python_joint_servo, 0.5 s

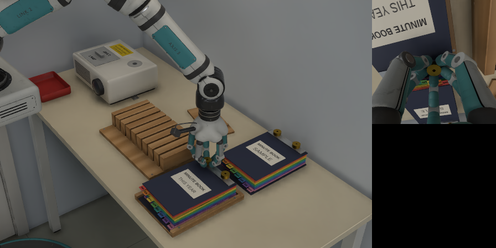R joints 41 52 88 0 40 -57, 507 -387 823, 0 0 -100, 96 29 0, 22, tips 0 -19 147, 18 -6 147, 12 15 147, -11 15 147, -19 -5 147. Torso joints 708. Base. Camera -312 -1234 1756, 54 62 -57, 76 -65 1
arm.servo_j([0.713, 0.906, 1.541, -0.003, 0.695, -1.002])
arm.gripper.move(0.022)
arm.move_thumb(0.000, -0.019, 0.147)
arm.move_index(0.018, -0.006, 0.147)
arm.move_middle(0.012, 0.015, 0.147)
arm.move_ring(-0.011, 0.015, 0.147)
arm.move_little(-0.019, -0.005, 0.147)
torso.move(0.708)
base.move(0.000, 0.000, 0.000)

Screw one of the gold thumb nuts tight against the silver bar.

arm.servo_j([0.713, 0.908, 1.540, -0.003, 0.695, 0.045])
arm.gripper.move(0.018)
arm.move_thumb(0.000, -0.018, 0.146)
arm.move_index(0.016, -0.005, 0.146)
arm.move_middle(0.010, 0.014, 0.146)
arm.move_ring(-0.011, 0.013, 0.146)
arm.move_little(-0.016, -0.005, 0.146)
